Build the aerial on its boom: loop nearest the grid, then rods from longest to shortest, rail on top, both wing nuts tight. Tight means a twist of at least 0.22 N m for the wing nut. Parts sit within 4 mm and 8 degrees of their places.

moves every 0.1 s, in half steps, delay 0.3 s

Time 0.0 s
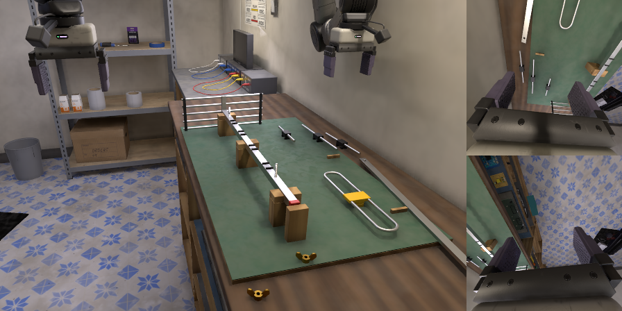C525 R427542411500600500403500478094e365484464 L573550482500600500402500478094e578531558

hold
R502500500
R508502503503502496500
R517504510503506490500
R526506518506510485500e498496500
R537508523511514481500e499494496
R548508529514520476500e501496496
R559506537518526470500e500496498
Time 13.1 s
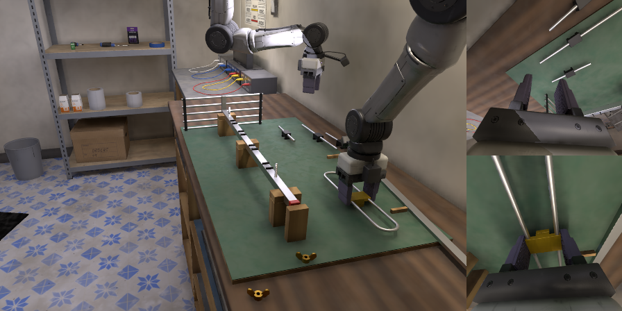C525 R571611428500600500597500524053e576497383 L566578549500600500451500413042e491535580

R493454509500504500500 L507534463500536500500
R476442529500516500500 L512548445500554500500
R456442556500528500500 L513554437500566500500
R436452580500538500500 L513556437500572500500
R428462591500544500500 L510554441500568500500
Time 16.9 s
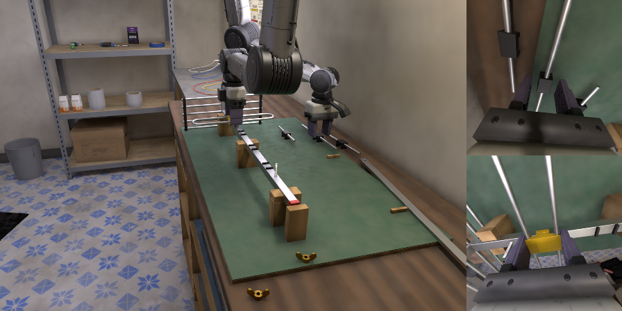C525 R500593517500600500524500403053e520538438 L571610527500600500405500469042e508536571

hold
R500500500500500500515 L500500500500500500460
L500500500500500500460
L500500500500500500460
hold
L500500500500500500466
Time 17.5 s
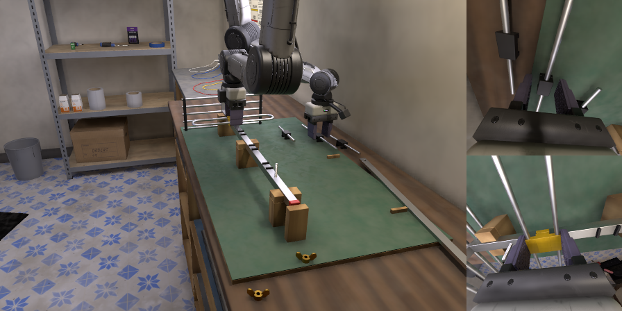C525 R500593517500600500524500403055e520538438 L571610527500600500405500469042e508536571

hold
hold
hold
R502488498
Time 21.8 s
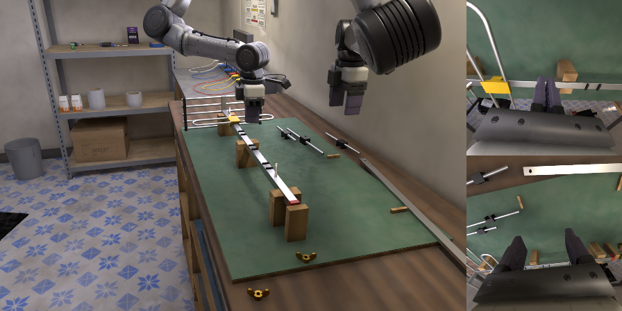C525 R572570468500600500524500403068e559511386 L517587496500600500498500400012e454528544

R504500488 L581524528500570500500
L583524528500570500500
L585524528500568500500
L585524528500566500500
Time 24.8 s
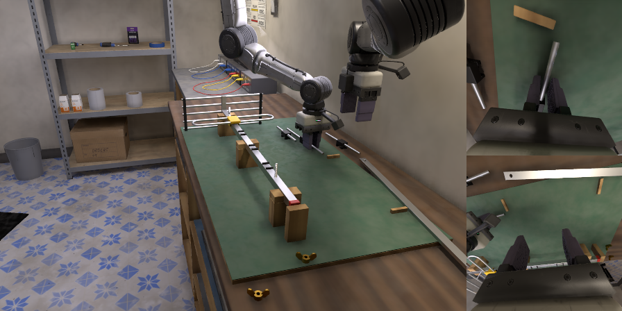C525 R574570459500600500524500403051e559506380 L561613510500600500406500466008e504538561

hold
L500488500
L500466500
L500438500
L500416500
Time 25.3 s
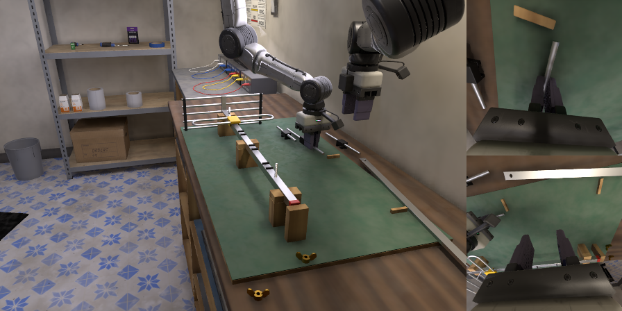C525 R574570459500600500524500403042e559506380 L561613510500600500406500466007e504538561

R490500511504500501500 L498418502497488508500
R476500529514500504500 L494438499492466517500
R456498554527500508500 L492460497486448524500
R441496576541500510500 L491470495484442526500
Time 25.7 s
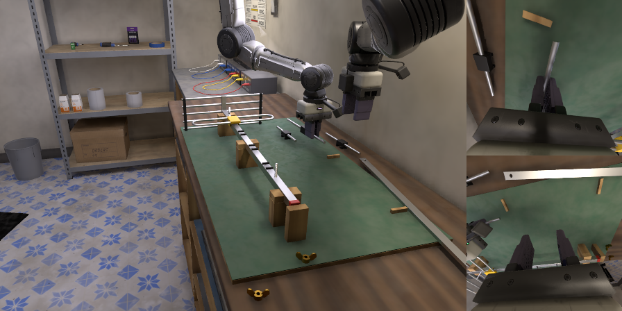C525 R574570459500600501524501403042e559506381 L561599510500600500406500465007e501538564

R428496593553500514500e469520506 L492472497480442525500
R419494604563500515500e463522507 L490472497477442523500
R421492604563500515500 L488476496475442521500
R424490594557502514500 L480484495475442517500
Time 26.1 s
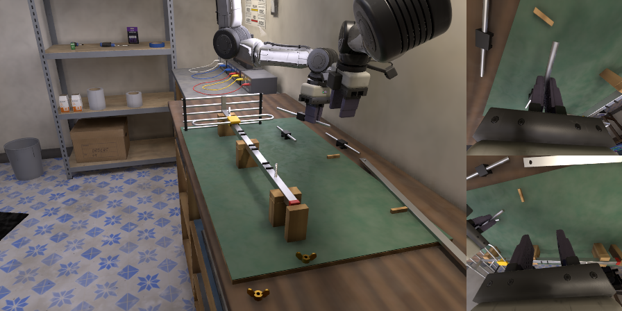C525 R564570471494597523524523406042e553510382 L559590509486598487426481436007e497538559

R439492576545500512500 L480486497472442514500
R456494554531500508500 L480484499470442510500
R475496533518500505500 L486478498471442508500
R488498516510500501500 L488476496469442504500
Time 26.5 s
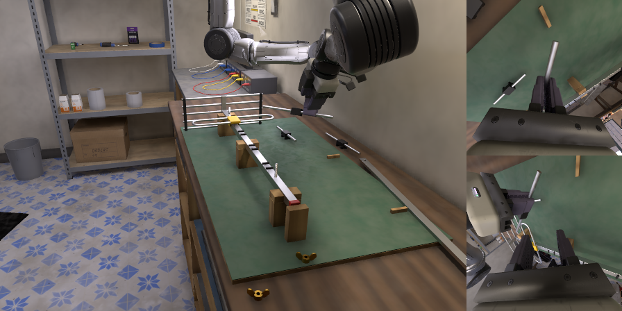C525 R549568492485579560518561423042e545516385 L556586509483591463462459417007e486538554

R495500503 L490476497470444500500
L490474501472448498500
L494478501478460497500
L498488500488476498500
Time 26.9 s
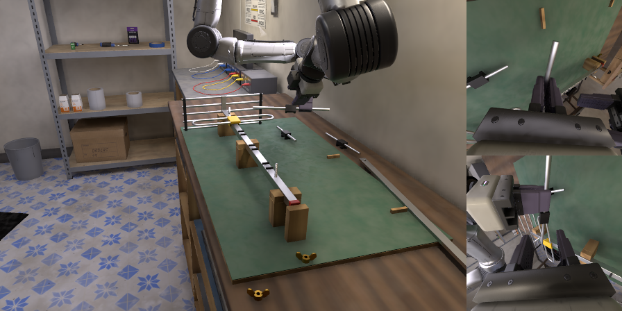C525 R544567498483571569517571431042e543517387 L553581508500579439499439421007e471535547

L500496500
L500498500498498500500
hold
hold
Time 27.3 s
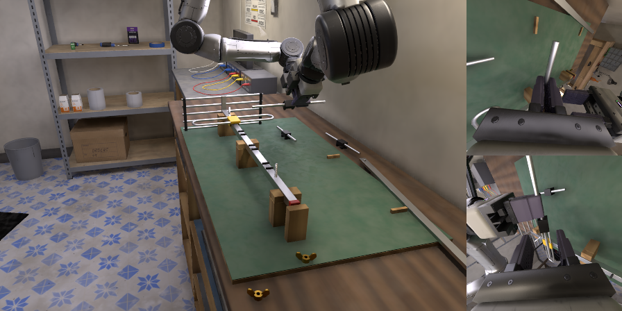C525 R544567498483571569517571431042e543517387 L552577508517571432517430431007e464532542

hold
R496510514
R490520525
R489528533
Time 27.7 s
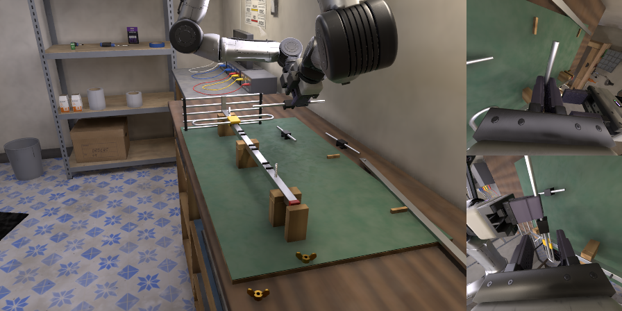C525 R544568498483571569517571431042e543517387 L552577508517571431517429432007e464532543

R492528529 L500500500
R495524523
R495518518
R496514512
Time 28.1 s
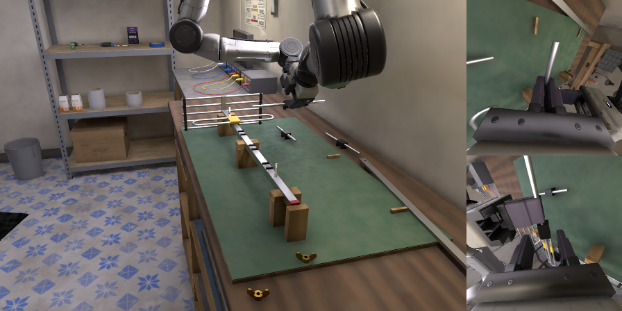C525 R542573504483571569517571431042e542522392 L552577508517571431517429431007e464532543

R497510508
R499504504
hold
R500500500
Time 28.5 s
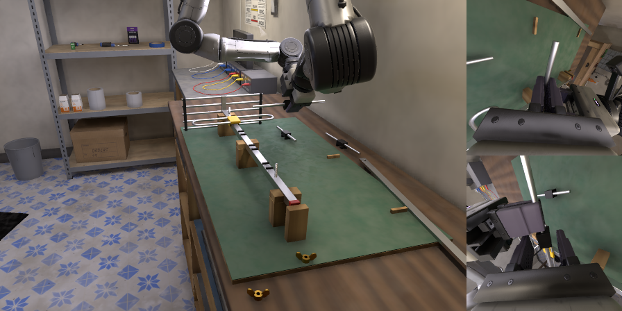C525 R541576506483571569517571431042e541524396 L552577508517571431517429431007e464532543

hold
R500500500498500500460
R500500500498500500460
R500500500500500500460
hold
R500500500500500502460
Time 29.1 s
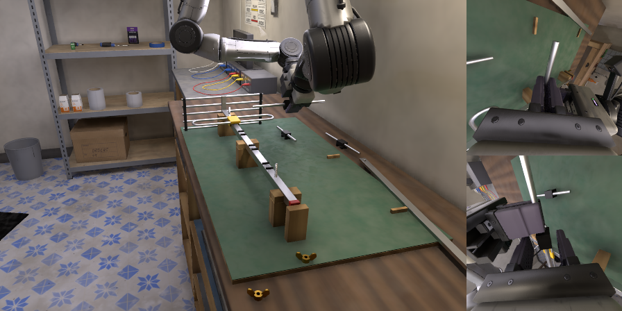C525 R541576507483571568517570431042e540524396 L552577508517571431517429431007e464532543

hold
hold
hold
hold
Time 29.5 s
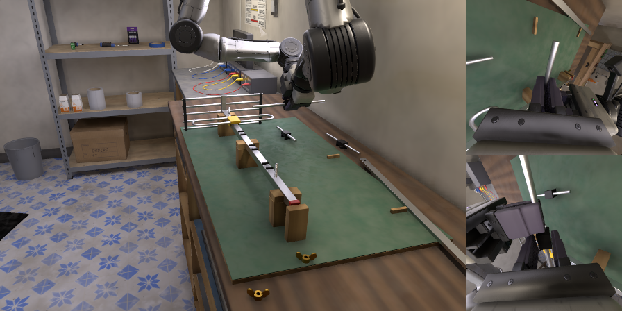C525 R541576507483571568517570431022e541524396 L552577508517571431517429432007e464532543

hold
hold
hold
L500500500500500500535
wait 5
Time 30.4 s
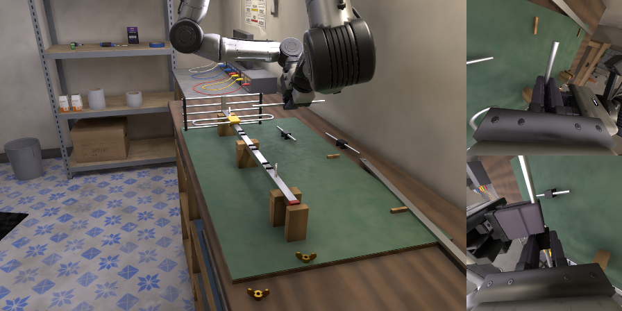C525 R541576507483571568516570431021e541524396 L552577508517571431517429431013e464532543

hold
hold
L499494504
L496484514
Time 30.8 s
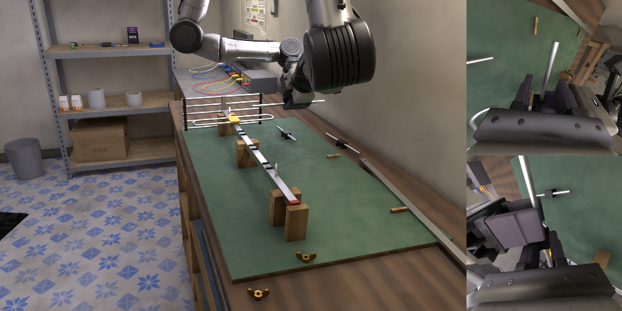C525 R541576507483571568516570431021e541524396 L552577508517571431517429431042e464532543

L492472527
L490460541
L489450551
L486446555
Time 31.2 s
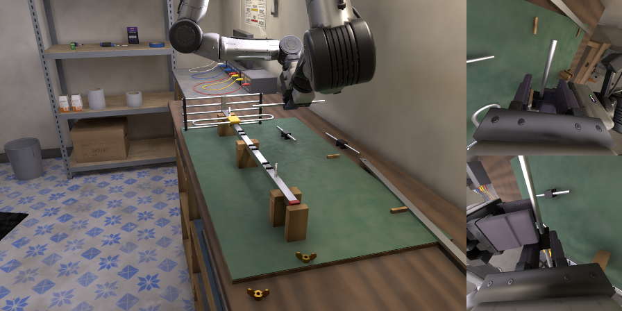C525 R541576507483571568516570431021e541524396 L551574511517571431517429431042e462532544

R488502496494500497500 L496464542504508501500
R471508490484500496500 L516500518512522502500
R448514480471500492500 L536532501520538503500
R433518474457500488500e437516519 L545548494526550502500
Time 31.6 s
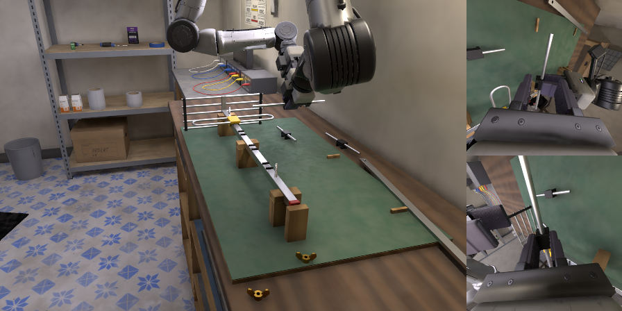C525 R541576506483572567517569430021e540524396 L549565521516571432516430430042e460532551

R420520468447500486500 L549550497530556500500
R414520466441500486500 L549550497531558496500e609514532
R414520464441500486500 L549548499529558492500e602508525
R416518466445500486500 L547546499530558490500
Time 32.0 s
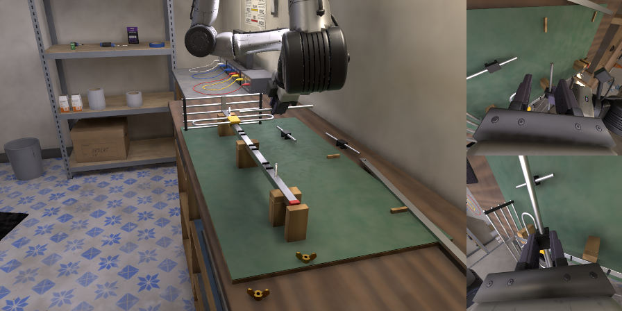C525 R527580501489589545521546414021e528527400 L558573521494582444491443418042e480537560

R431512472455500488500 L549544499528556488500
R448508480467500491500 L551546499527556484500
R467506487480500495500 L553546497525558481500
R483504493490500499500 L555546498523558479500
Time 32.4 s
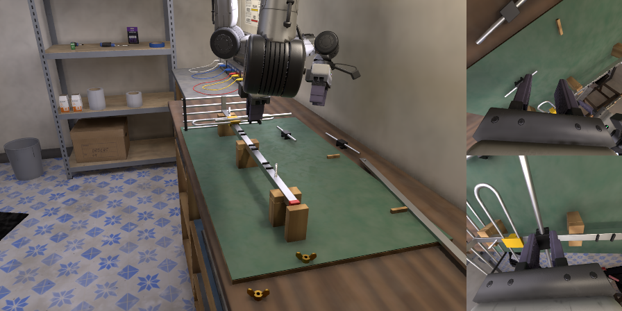C525 R511583495498600509524509403021e513531409 L568583520481593468454463420042e500538564

L559546496520558477500
L559546494516556474500
L553542495513548478500
R500500498 L543534494509538481500
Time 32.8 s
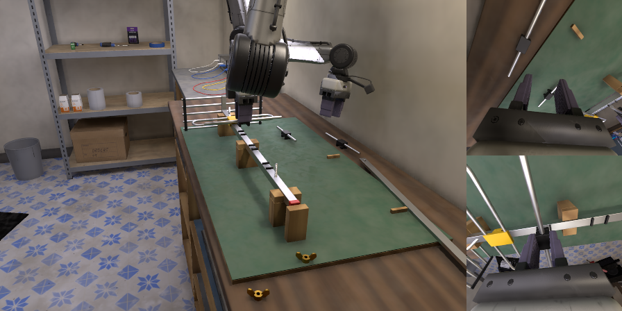C525 R507584493500600500524500403021e509531412 L579593520487599491420484442042e516535566

L529522496504524486500
L514510498501512492500
L504504499
L502500500500500500500
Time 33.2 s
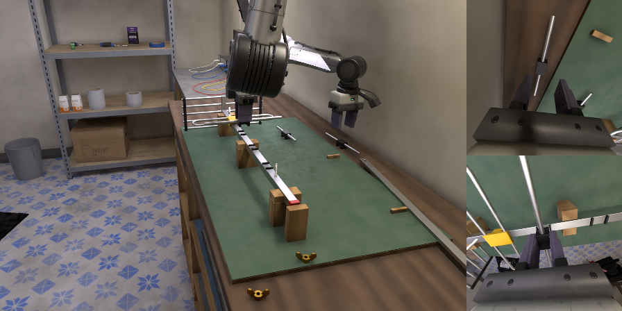C525 R507584493500600500524500403021e509531411 L589600519499600500406499467042e524533565

hold
L500500500
hold
hold
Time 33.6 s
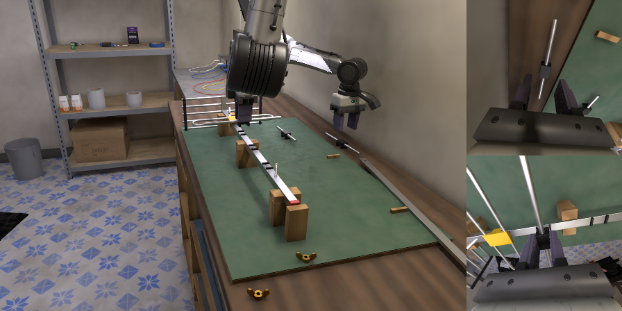C525 R507584493500600500524500403021e509531411 L589601519500600500405500468042e525533564

R498512502 L498520500500498500500
R494526501500500502500 L498540500500496500500
R494530499 L498548500500496500500
R498524500e508504501 L500544500500496500500
R502520500 L500536500
R502518500 L500526500
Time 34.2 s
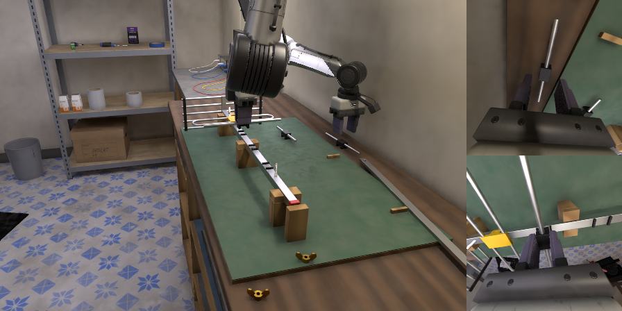C525 R506587493500600500524500403021e509531412 L589606519500600500406500467042e526533562

R500514500 L500514502
R500510500
R500506500
hold
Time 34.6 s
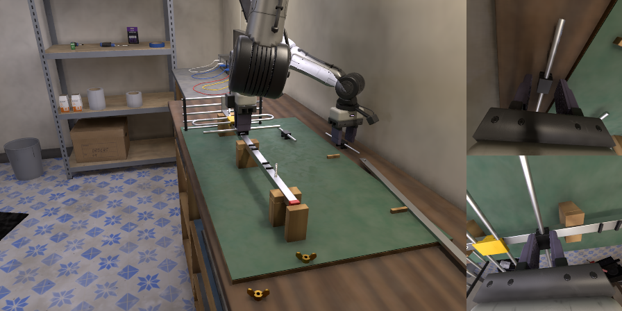C525 R506592493499600500524500403021e510532413 L589613519500600500406500465042e527533559

hold
R500504500500500500515 L500500500500500500460
L500500500500500500460
L500500500500500500460
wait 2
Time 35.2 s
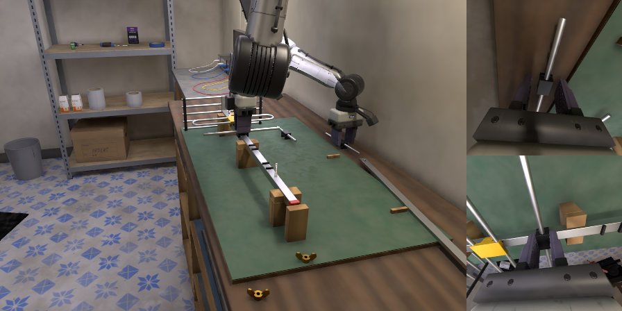C525 R506592493500600500524500403021e510532413 L589613519500600500406500465042e527533560

L500500500500500500468
hold
hold
R501486496 L498486498
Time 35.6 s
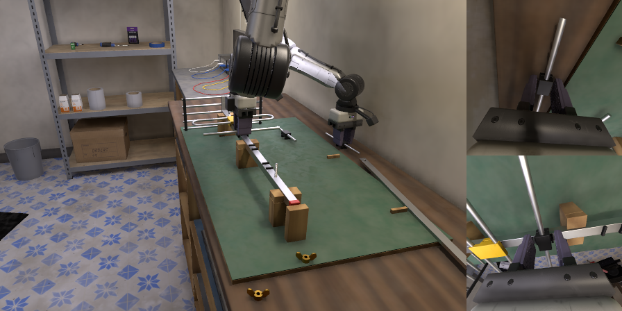C525 R506593493500600500524500403036e510532413 L589613519500600500406500465022e527533560

R501462492 L494462497
R510446469 L478442485500490500500
R525444437e520474432 L452432467500472500500
R536454402e536458404 L427432445500456500500
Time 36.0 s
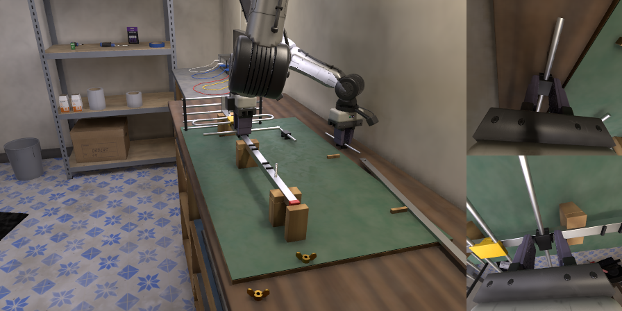C525 R506591493499600500524500403036e510531412 L589611519500600500406500465021e525533561

R543464381e544444389 L410438435500448500500
R546472375e547430383 L401444429500444502500
R546476375e551416386 L399448429500440502500
R546478375e556404393 L397454427500438502500
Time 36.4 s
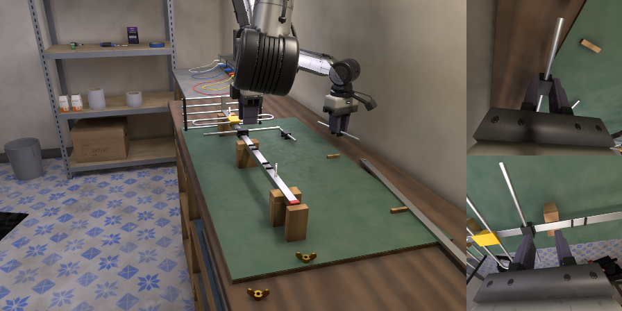C525 R511580478499600500524500403036e516523394 L578597511501600500416500446021e511537559

R546478375 L395462426502438500500
R545478381 L394470424502438500500
R542478391 L392480422500438500500
R535484412 L392490424500438500500
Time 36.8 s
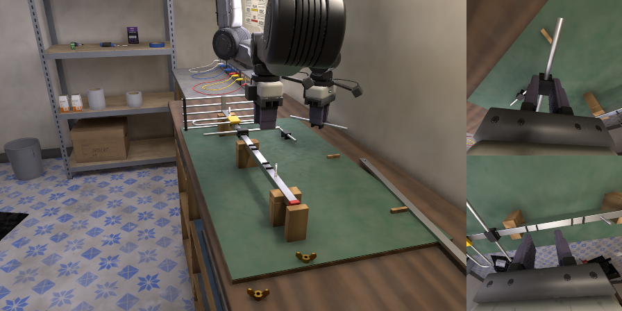C525 R521575452499600500524500403036e527504371 L557587497500600500446500416021e491538547

R523488437 L392498424500440500500
R514494462 L395502428500446500500e417462446
R507496481 L404504434500454500500e444472470
L425502447500464500500e462480482
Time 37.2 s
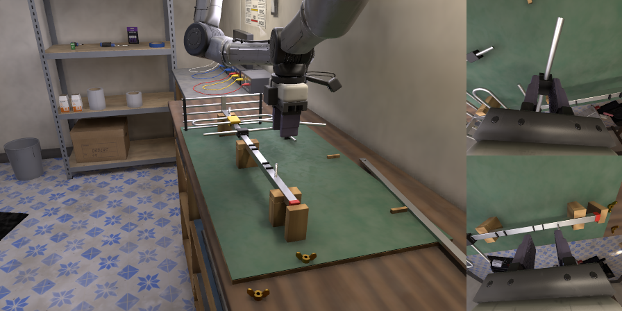C525 R529571431499600500524500403036e536484359 L535583481500600500488500401021e470532532

R502500498 L445502462498474500500e477488489
L467500475498484500500e492496499
L483500490e505504509
L496500497500498502500e509506507
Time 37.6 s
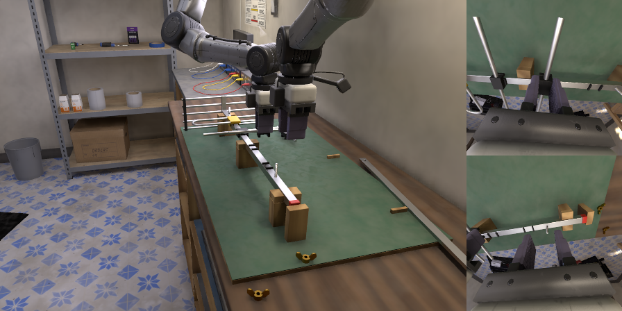C525 R530570427499600500524500403036e538481358 L516584468500600500519500402021e460527527

L498500500e505504505
L500500500
hold
hold
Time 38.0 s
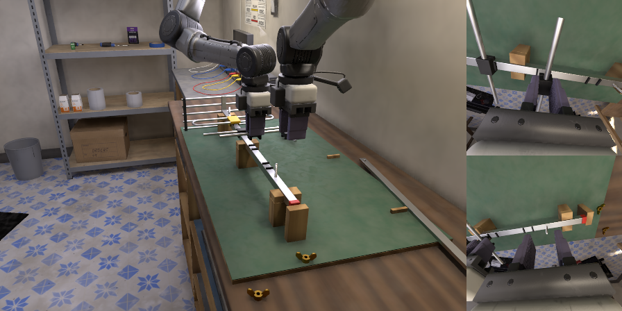C525 R530570427500600500524500403036e538481358 L513584466500600500524500403021e461528528

L498514502
L498528502
L498532502
L500526500
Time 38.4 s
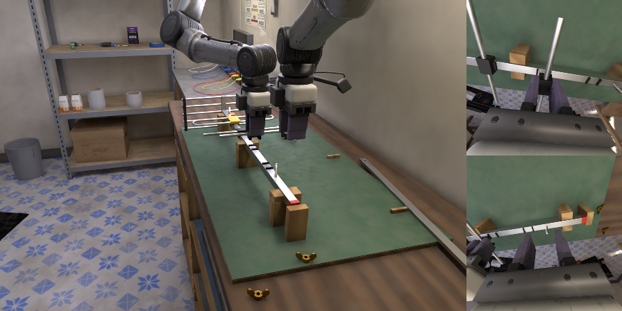C525 R530570427500600500524500403036e538481358 L513585466500600500524500403021e461528529

L498522500
L500518500
L500514500
L500510498
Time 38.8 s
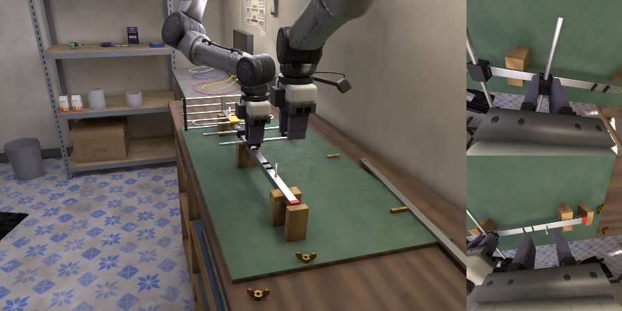C525 R530570427500600500524500403036e538481358 L513591466500600500524500403021e463528529

L500506500
hold
hold
R500500500500500500506 L500504500500500500515
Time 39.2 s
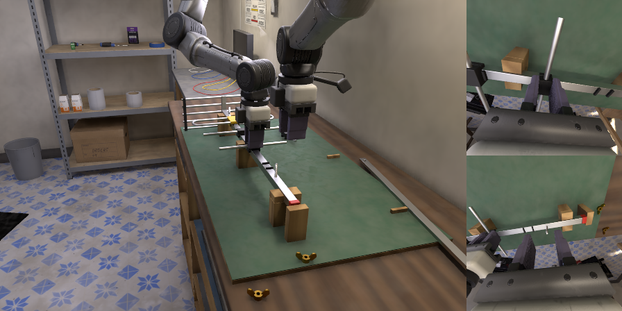C525 R530570427500600500524500403036e537481358 L513593466500600500524500403021e463529529

hold
hold
hold
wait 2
R502502514500496500500 L499486504
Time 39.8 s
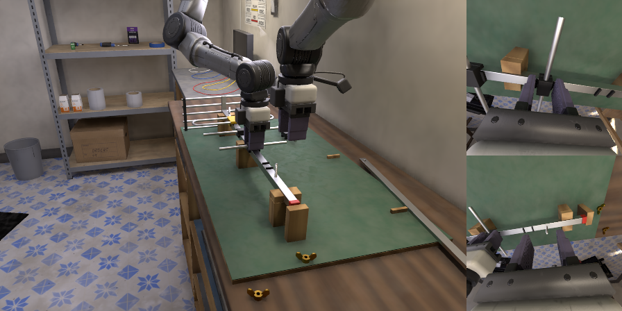C525 R530570427500600500524500403042e537481358 L513593466500600500524500403036e463529529

R505506537500488500500 L499462508
R508510568502478500500 L495446532
R513514595502468500500 L488444567
R514518613502458502500e502608571 L486454601e456502579
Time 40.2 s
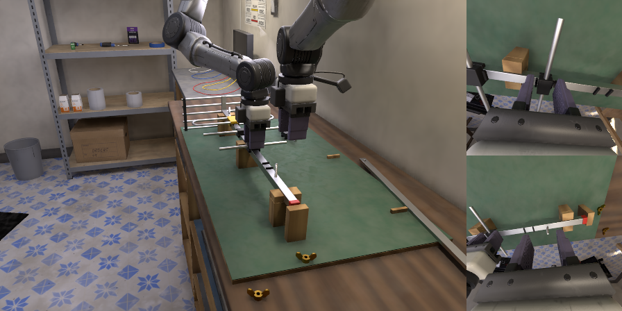C525 R531571430499600500527500404042e537485359 L513590467500600500524500403036e462528529

R516520626502452502500e514614589 L483464621e458500597
R518520628502450500500e522608600 L484472629e459494603
R518520630504448503500 L481476631e458488607
R516520630504446503500 L481478633e462482610
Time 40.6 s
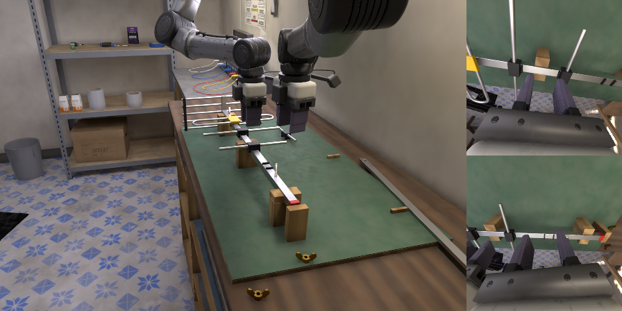C525 R534574452498600501553502415042e537506373 L510580485500600499524499403036e454528544

R518518628502446502500 L483478631e466474612
R516518628502446502500 L484478625e473466607
R518520628502444502500 L484480615e475462602
R518520626502446502500 L487484591e482466584
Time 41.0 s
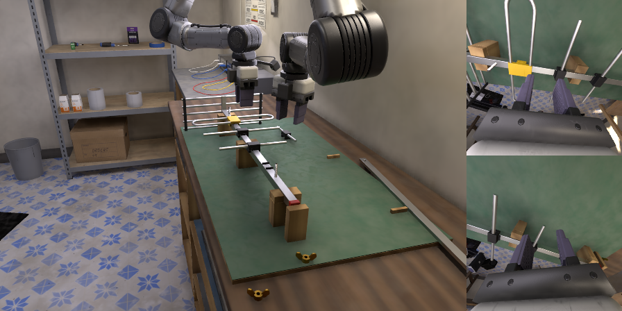C525 R537578479497600502581504441042e544524397 L507574512500600499524499403036e446524566

R516520626501446504500 L491488565
R516520626501448504500 L494492540
R516522626502450502500 L497496520
R516532613500454502500 L499500506
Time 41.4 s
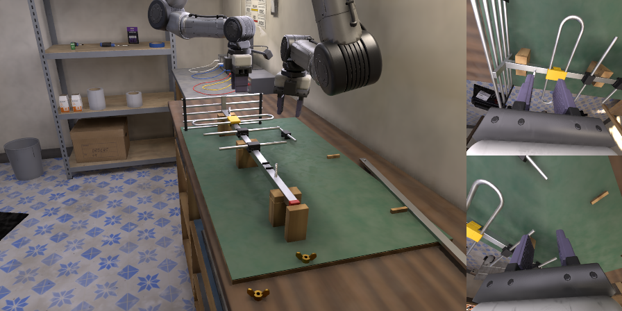C525 R541583506494600501597506478042e554532424 L504571531500600500524500403036e442517584

R513548593500458502500
R510554560500468502500
R504550527502478502500
R501536506502488502500
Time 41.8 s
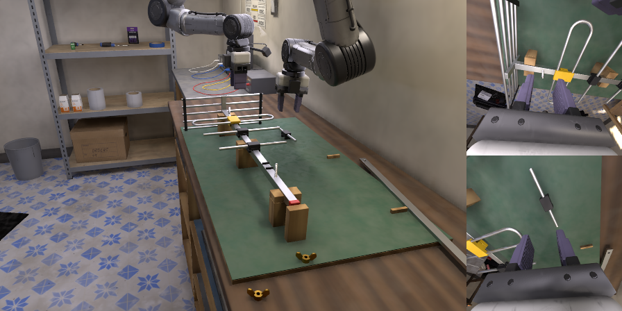C525 R544590530492600498599508512042e559532450 L504570534500600500524500403036e441516586

R498520498
R498506500500498500500
R500502500
hold
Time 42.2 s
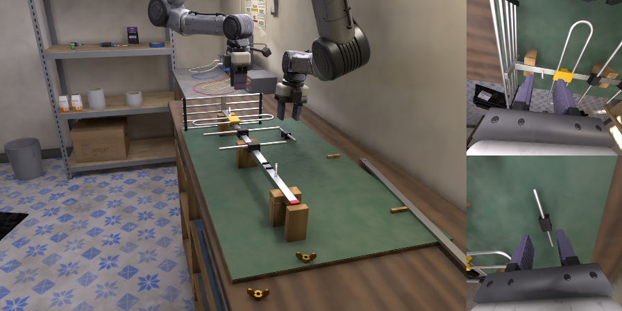C525 R545597533491600498597509522042e559532456 L504570534500600500524500403036e441516586

hold
hold
R498520502500492500500
R495540503500484500500
R495548503500484500500
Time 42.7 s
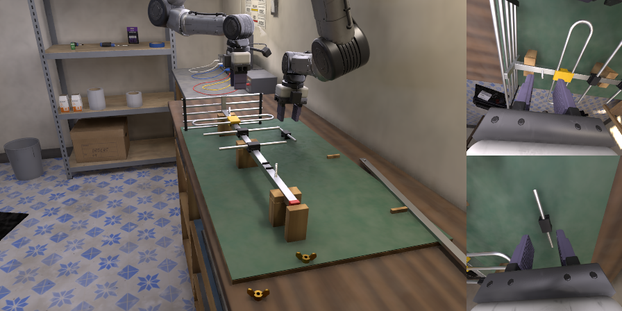C525 R545598533491600498597509523042e559531456 L504570534500600500524500403036e441516586

R498544502502488500500
R500536500
R500526498
R500514500
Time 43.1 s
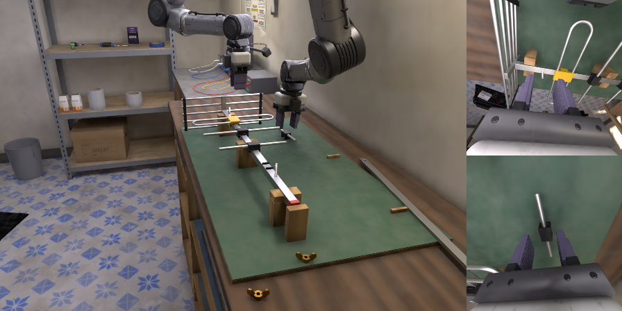C525 R544606534491600497594509533042e557532459 L504570534500600500524500403036e441516586

hold
hold
hold
R500500500500500500460
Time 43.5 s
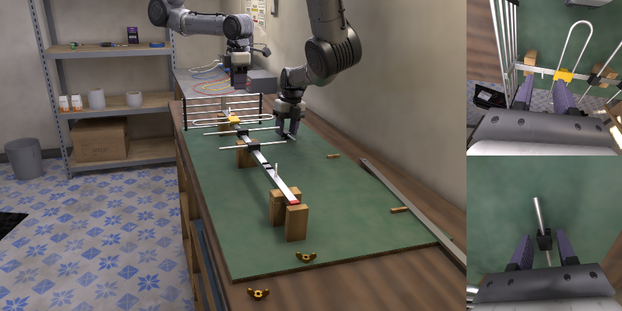C525 R544610534491600497594509533042e556532460 L504570534500600500524500403036e441516586

R500500500500500500460
R500500500500500500460
hold
R500498500500500500463
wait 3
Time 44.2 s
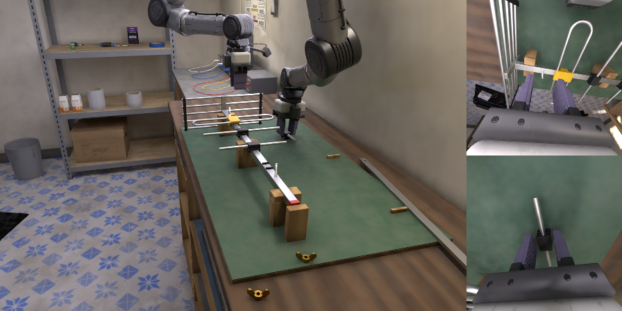C525 R544610534491600497594509533024e556532460 L504570534500600500524500403036e441516586

R500486500
R500462500
R501432496500512498500
R499404490498528498500e519498464
